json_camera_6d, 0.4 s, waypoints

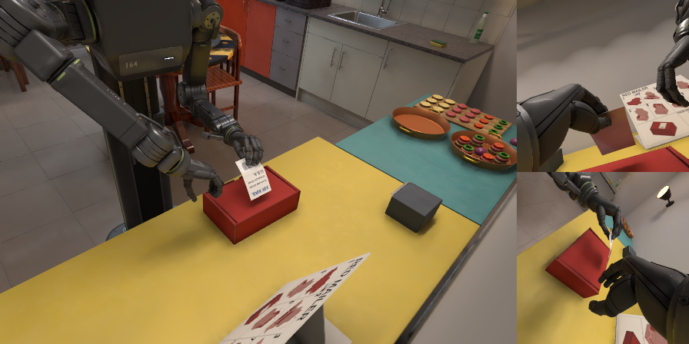R -136 54 819, 3 84 55, 82 -34 46, 33, tips 13 16 105, 17 62 105, 3 62 105, -10 63 102, -23 65 92. L -28 -25 916, 21 90 -38, -56 43 71, 0, tips 13 -36 104, 18 -44 105, 3 -47 104, -10 -49 101, -23 -45 91. Base. Camera 718, 8 -79 -61
{"right": {"position": [-0.136, 0.054, 0.819], "rotation": [-0.573, -0.435, 0.695, 0.819, -0.336, 0.465], "gripper": 0.033, "thumb": [0.013, 0.016, 0.105], "index": [0.017, 0.062, 0.105], "middle": [0.003, 0.062, 0.105], "ring": [-0.010, 0.063, 0.102], "little": [-0.023, 0.065, 0.092]}, "left": {"position": [-0.028, -0.025, 0.916], "rotation": [-0.805, -0.062, -0.590, -0.556, 0.427, 0.713], "gripper": 0.000, "thumb": [0.013, -0.036, 0.104], "index": [0.018, -0.044, 0.105], "middle": [0.003, -0.047, 0.104], "ring": [-0.010, -0.049, 0.101], "little": [-0.023, -0.045, 0.091]}, "base": [0.000, 0.000, 0.000]}

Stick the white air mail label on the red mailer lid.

{"right": {"position": [-0.135, 0.054, 0.819], "rotation": [-0.573, -0.436, 0.694, 0.819, -0.335, 0.466], "gripper": 0.034, "thumb": [0.013, 0.016, 0.105], "index": [0.017, 0.062, 0.105], "middle": [0.003, 0.063, 0.105], "ring": [-0.011, 0.063, 0.102], "little": [-0.023, 0.065, 0.092]}, "left": {"position": [-0.034, -0.022, 0.915], "rotation": [-0.806, -0.070, -0.588, -0.557, 0.426, 0.713], "gripper": 0.000, "thumb": [0.015, -0.044, 0.101], "index": [0.017, -0.035, 0.101], "middle": [0.004, -0.043, 0.103], "ring": [-0.010, -0.049, 0.101], "little": [-0.023, -0.045, 0.091]}, "base": [0.000, 0.000, 0.000]}
